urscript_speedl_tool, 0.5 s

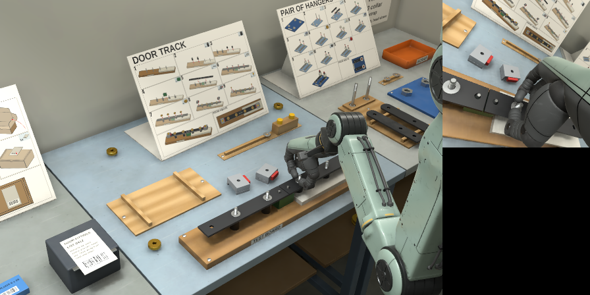R 230 902 1148, 0 100 -1, -40 1 92, 5, tips 23 38 129, 25 70 130, 8 54 78, -13 51 69. Base. Camera 1812, 2 57 82, 100 -4 0

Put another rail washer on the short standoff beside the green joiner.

speedl(in_tool([0.000, 0.000, 0.000, 0.00, 0.00, 0.00]), a=5)
rq_move(238)
set_thumb([-0.001, -0.011, 0.003])
set_index([-0.002, 0.012, 0.004])
set_middle([0.000, 0.000, 0.000])
set_ring([0.000, 0.000, 0.000])
set_base([0.000, 0.000, 0.000])
